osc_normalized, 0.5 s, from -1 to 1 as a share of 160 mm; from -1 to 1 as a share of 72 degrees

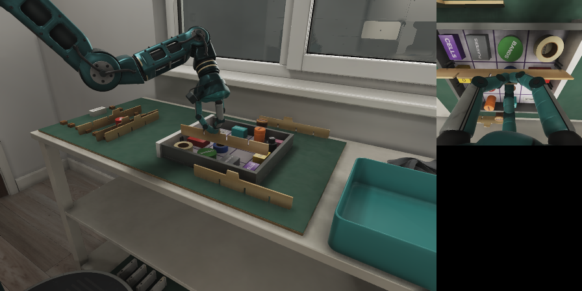R 465 -293 104, 6 -3 -100, 50 87 0, 0, tips 0 -6 151, 6 3 152, -10 6 153. Base. Camera -162 -692 407, 77 47 -43, 53 -85 1

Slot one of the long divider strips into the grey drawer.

[0.000, -0.002, -0.092, 0.020, -0.003, 0.000, 0.74, 0.000, 0.000, 0.000, 0.000, 0.000, 0.000, 0.000, 0.000, 0.000, 0.000, 0.000, 0.000]
